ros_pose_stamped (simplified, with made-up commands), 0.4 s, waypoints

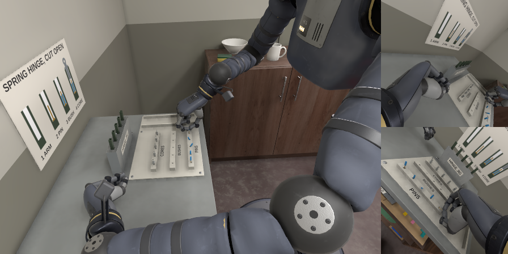R 414 -119 11, 9 -1 -100, 96 28 8, 0, tips 18 39 106, 19 53 108, 6 44 67, -10 41 60, -22 40 55. L 592 139 68, -37 -86 -34, -92 40 0, 0, tips 14 -39 123, 22 -48 125, 4 -49 125, -12 -51 122, -28 -53 110. Base. Camera 436 547 499, -4 -81 -58, -100 7 -3
right_pose: {position: {x: 0.4140, y: -0.1190, z: 0.0108}, orientation: {x: 0.602, y: 0.798, z: 0.024, w: 0.038}}
right_gripper: {position: 0.0000}
right_thumb: {thumb_x: 0.0177, thumb_y: 0.0387, thumb_z: 0.1060}
right_index: {index_x: 0.0194, index_y: 0.0530, index_z: 0.1076}
right_middle: {middle_x: 0.0065, middle_y: 0.0443, middle_z: 0.0675}
right_ring: {ring_x: -0.0098, ring_y: 0.0414, ring_z: 0.0603}
right_little: {little_x: -0.0218, little_y: 0.0403, little_z: 0.0546}
left_pose: {position: {x: 0.5922, y: 0.1391, z: 0.0676}, orientation: {x: 0.450, y: -0.685, z: 0.315, w: 0.479}}
left_gripper: {position: 0.0000}
left_thumb: {thumb_x: 0.0136, thumb_y: -0.0394, thumb_z: 0.1229}
left_index: {index_x: 0.0215, index_y: -0.0482, index_z: 0.1249}
left_middle: {middle_x: 0.0038, middle_y: -0.0490, middle_z: 0.1245}
left_ring: {ring_x: -0.0123, ring_y: -0.0509, ring_z: 0.1218}
left_little: {little_x: -0.0276, little_y: -0.0531, little_z: 0.1096}
base: {forward: 0.0000, left: 0.0000, turn_left: 0.000}

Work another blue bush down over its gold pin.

right_pose: {position: {x: 0.4159, y: -0.1184, z: 0.0140}, orientation: {x: 0.563, y: 0.811, z: 0.023, w: 0.157}}
right_thumb: {thumb_x: 0.0184, thumb_y: 0.0417, thumb_z: 0.1047}
right_index: {index_x: 0.0200, index_y: 0.0503, index_z: 0.1064}
right_middle: {middle_x: 0.0065, middle_y: 0.0443, middle_z: 0.0677}
right_ring: {ring_x: -0.0099, ring_y: 0.0410, ring_z: 0.0603}
right_little: {little_x: -0.0210, little_y: 0.0404, little_z: 0.0542}
left_pose: {position: {x: 0.5919, y: 0.1391, z: 0.0676}, orientation: {x: 0.450, y: -0.685, z: 0.315, w: 0.479}}
left_thumb: {thumb_x: 0.0143, thumb_y: -0.0422, thumb_z: 0.1228}
left_index: {index_x: 0.0218, index_y: -0.0503, index_z: 0.1249}
left_middle: {middle_x: 0.0039, middle_y: -0.0493, middle_z: 0.1239}
left_ring: {ring_x: -0.0123, ring_y: -0.0512, ring_z: 0.1217}
left_little: {little_x: -0.0275, little_y: -0.0535, little_z: 0.1096}
base: {forward: 0.0001, left: 0.0000, turn_left: 0.000}
